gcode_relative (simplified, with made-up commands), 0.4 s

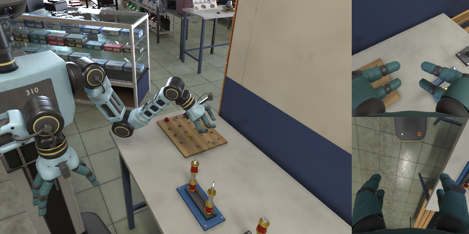R 412 -8 292, 0 0 -100, 0 100 0, 112, tips 19 -66 131, 19 66 131, -19 66 131, -19 -66 131. L 410 552 219, 52 47 -71, 69 -73 2, 33, tips 19 25 109, 19 -24 109, -19 -25 109, -19 24 109. Base. Camera 883 -94 802, -60 57 -57, 67 74 3

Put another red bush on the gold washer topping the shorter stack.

T2 G91 G1 X-100.8 Y42.7 Z-41.1 A1.7 B-1.6 C-5.9 S33.3
